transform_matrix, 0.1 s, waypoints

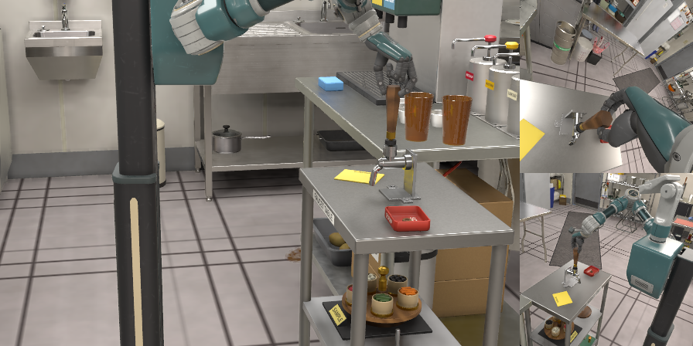R 506 -17 262, -1 0 -100, 94 -33 -1, 26, tips 13 26 124, 23 68 125, 6 67 124, -10 40 61, -21 40 56. Base. Camera 116 -1923 652, 4 95 -30, 100 -4 1
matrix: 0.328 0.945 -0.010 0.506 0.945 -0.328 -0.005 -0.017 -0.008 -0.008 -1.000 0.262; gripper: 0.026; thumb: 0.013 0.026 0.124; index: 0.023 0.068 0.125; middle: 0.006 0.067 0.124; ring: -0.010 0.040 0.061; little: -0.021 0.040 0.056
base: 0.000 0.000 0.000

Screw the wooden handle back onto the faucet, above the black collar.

matrix: 0.871 0.491 -0.003 0.507 0.491 -0.871 -0.013 -0.015 -0.009 0.010 -1.000 0.263; gripper: 0.012; thumb: 0.017 0.038 0.121; index: 0.023 0.062 0.124; middle: 0.006 0.062 0.123; ring: -0.010 0.040 0.058; little: -0.021 0.040 0.054
base: 0.000 0.000 -0.001
